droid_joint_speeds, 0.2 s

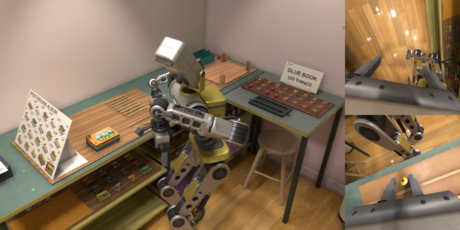R joints 97 133 -119 136 -82 86 71, 104 -343 35, -17 47 -87, 94 35 0, 34. L joints 22 117 6 115 127 -104 26, 272 378 329, 0 0 -100, 0 -100 0, 110. Torso joints 367. Base. Camera 483 1423 1185, -20 -82 -54, -97 25 -1

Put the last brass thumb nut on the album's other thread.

[-0.08, -0.08, -0.12, -0.06, -0.06, -0.19, -0.04, 0.69, 0.00, 0.00, -0.01, 0.01, 0.00, 0.00, 0.00, 0.00, 0.002, 0.000, 0.000, 0.00]
